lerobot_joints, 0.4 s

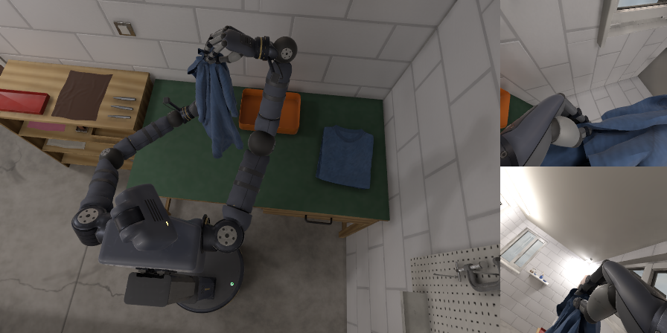R joints 99 16 -4 48 113 -94 -32, 529 -142 1661, -7 86 -50, -5 50 87, 0, tips 17 29 123, 21 44 123, 5 46 125, -13 47 121, -27 49 109. L joints 64 15 -73 68 21 34 156, 606 -123 1307, -36 -79 50, -91 41 0, 0, tips 16 -39 124, 22 -51 126, 4 -47 126, -13 -47 121, -27 -49 110. Torso joints 851. Base. Camera -73 -303 2361, 36 2 -93, 7 -100 0
{"right_j1.pos": 99.0, "right_j2.pos": 16.1, "right_j3.pos": -4.4, "right_j4.pos": 48.0, "right_j5.pos": 112.8, "right_j6.pos": -94.1, "right_j7.pos": -31.9, "right_grip.pos": 0, "right_thumb_x.pos": 17.2, "right_thumb_y.pos": 29.5, "right_thumb_z.pos": 123.1, "right_index_x.pos": 20.8, "right_index_y.pos": 43.6, "right_index_z.pos": 123.2, "right_middle_x.pos": 4.6, "right_middle_y.pos": 45.6, "right_middle_z.pos": 124.7, "right_ring_x.pos": -12.6, "right_ring_y.pos": 47.4, "right_ring_z.pos": 121.3, "right_little_x.pos": -27.4, "right_little_y.pos": 49.1, "right_little_z.pos": 109.2, "left_j1.pos": 63.6, "left_j2.pos": 15.0, "left_j3.pos": -72.8, "left_j4.pos": 68.3, "left_j5.pos": 20.7, "left_j6.pos": 33.6, "left_j7.pos": 156.0, "left_grip.pos": 0, "left_thumb_x.pos": 15.8, "left_thumb_y.pos": -39.5, "left_thumb_z.pos": 124.4, "left_index_x.pos": 21.6, "left_index_y.pos": -51.0, "left_index_z.pos": 125.9, "left_middle_x.pos": 3.6, "left_middle_y.pos": -46.9, "left_middle_z.pos": 125.6, "left_ring_x.pos": -12.9, "left_ring_y.pos": -47.1, "left_ring_z.pos": 121.5, "left_little_x.pos": -27.1, "left_little_y.pos": -48.8, "left_little_z.pos": 109.6, "t1.pos": 850.8, "forward.pos": 0.0, "left.pos": 0.0, "turn_left.pos": 0.0}

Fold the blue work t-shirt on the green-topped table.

{"right_j1.pos": 97.0, "right_j2.pos": 17.0, "right_j3.pos": -4.0, "right_j4.pos": 51.4, "right_j5.pos": 112.6, "right_j6.pos": -93.3, "right_j7.pos": -30.7, "right_grip.pos": 0, "right_thumb_x.pos": 20.6, "right_thumb_y.pos": 68.5, "right_thumb_z.pos": 103.2, "right_index_x.pos": 17.4, "right_index_y.pos": 24.3, "right_index_z.pos": 111.8, "right_middle_x.pos": 5.0, "right_middle_y.pos": 33.8, "right_middle_z.pos": 117.7, "right_ring_x.pos": -12.5, "right_ring_y.pos": 47.2, "right_ring_z.pos": 121.2, "right_little_x.pos": -27.9, "right_little_y.pos": 48.5, "right_little_z.pos": 108.7, "left_j1.pos": 65.3, "left_j2.pos": 18.7, "left_j3.pos": -73.1, "left_j4.pos": 70.0, "left_j5.pos": 18.9, "left_j6.pos": 36.4, "left_j7.pos": 155.1, "left_grip.pos": 0, "left_thumb_x.pos": 22.1, "left_thumb_y.pos": -82.8, "left_thumb_z.pos": 97.1, "left_index_x.pos": 17.9, "left_index_y.pos": -22.9, "left_index_z.pos": 110.9, "left_middle_x.pos": 5.5, "left_middle_y.pos": -34.3, "left_middle_z.pos": 117.4, "left_ring_x.pos": -12.9, "left_ring_y.pos": -47.0, "left_ring_z.pos": 121.5, "left_little_x.pos": -27.0, "left_little_y.pos": -48.8, "left_little_z.pos": 109.6, "t1.pos": 850.8, "forward.pos": -0.1, "left.pos": 0.0, "turn_left.pos": 0.0}
